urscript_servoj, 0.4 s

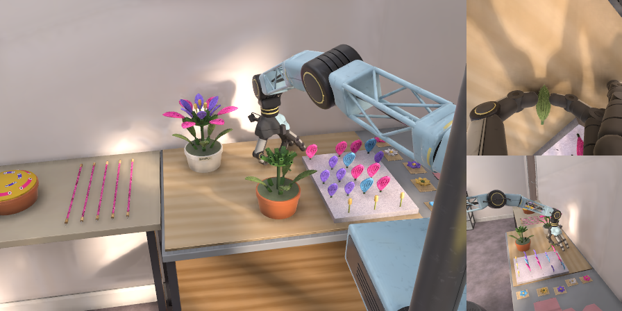R joints -21 83 -17 37 15 64 67, 940 233 17, -3 -8 -100, 57 -82 5, 18, tips 0 -23 157, 30 117 163, 0 19 160, -30 117 163. Torso joints 597. Camera -433 467 864, 86 -6 -51, -9 -100 -3
servoj([-0.3703, 1.4519, -0.3018, 0.6416, 0.2635, 1.1221, 1.1635])
rq_move(224)
set_thumb([0.000, -0.023, 0.157])
set_index([0.030, 0.117, 0.163])
set_middle([0.000, 0.019, 0.160])
set_ring([-0.030, 0.117, 0.163])
set_torso([0.597])

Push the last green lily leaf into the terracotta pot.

servoj([-0.3723, 1.4335, -0.3020, 0.6567, 0.2621, 1.1257, 1.1614])
rq_move(229)
set_thumb([0.000, -0.022, 0.157])
set_index([0.030, 0.115, 0.165])
set_middle([0.000, 0.017, 0.159])
set_ring([-0.030, 0.116, 0.164])
